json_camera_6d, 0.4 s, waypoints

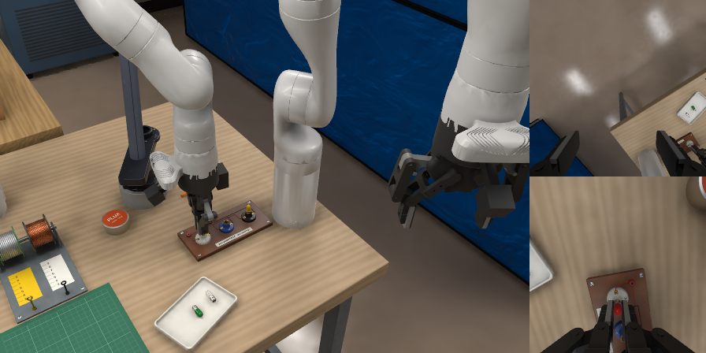R -123 87 973, -2 77 64, -42 -59 69, 9. L 218 48 605, -2 77 64, -100 -1 -2, 85. Camera 748, 2 -77 -64
{"right": {"position": [-0.123, 0.087, 0.973], "rotation": [-0.907, 0.253, -0.338, -0.421, -0.589, 0.690], "gripper": 0.009}, "left": {"position": [0.218, 0.048, 0.605], "rotation": [0.014, 0.636, -0.772, -1.000, -0.005, -0.023], "gripper": 0.085}}

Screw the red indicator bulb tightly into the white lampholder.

{"right": {"position": [-0.123, 0.087, 0.973], "rotation": [-0.995, -0.078, 0.058, 0.094, -0.631, 0.770], "gripper": 0.007}, "left": {"position": [0.218, 0.048, 0.605], "rotation": [0.014, 0.635, -0.772, -1.000, -0.005, -0.023], "gripper": 0.085}}
